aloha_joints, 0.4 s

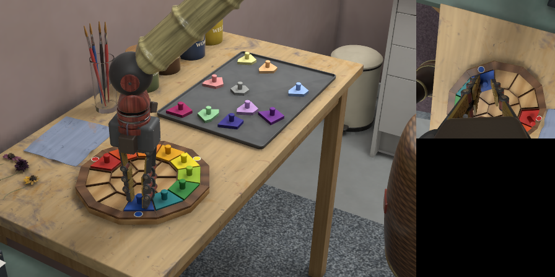R joints -15 42 22 68 0 48 -71, 717 189 898, 1 0 -100, 100 -7 1, 27. Torso joints 263. Base. Camera 339 1233 1721, 18 -83 -53, -98 -21 0
[-0.267, 0.724, 0.385, 1.189, 0.003, 0.831, -1.241, 0.20, 0.263, 0.000, 0.000, 0.000]

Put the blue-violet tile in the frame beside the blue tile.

[-0.244, 0.654, 0.386, 1.236, 0.001, 0.849, -1.192, 0.20, 0.263, 0.000, 0.000, 0.000]
